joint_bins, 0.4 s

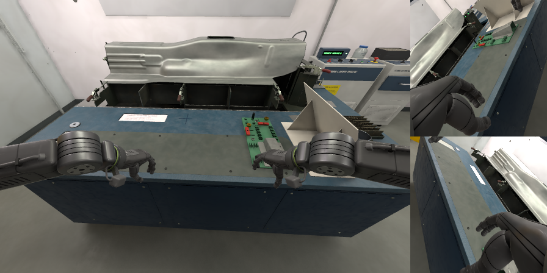R joints 113 71 -115 136 67 -53 44, 425 -185 935, 0 0 -100, 87 50 0, 66, tips 12 0 104, 20 78 106, 5 78 105, -9 34 55, -18 32 50. L joints 106 71 -108 136 68 -55 43, 425 184 936, 0 0 -100, -87 50 0, 24, tips 12 -21 104, 19 -58 106, 6 -58 106, -8 -33 55, -18 -32 50. Torso joints 653. Base. Head 0 40. Camera 139 1 1332, 76 0 -65, 0 -100 0

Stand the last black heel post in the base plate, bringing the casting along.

128 128 128 128 128 128 128 207 128 128 128 128 128 128 128 128 128 128 128 128 128 128 128 128 128 128 128 128 128 128 76 128 128 128 128 128 128 128 128 128 128 128 128 128 128 128 128 152 152 122 128 128
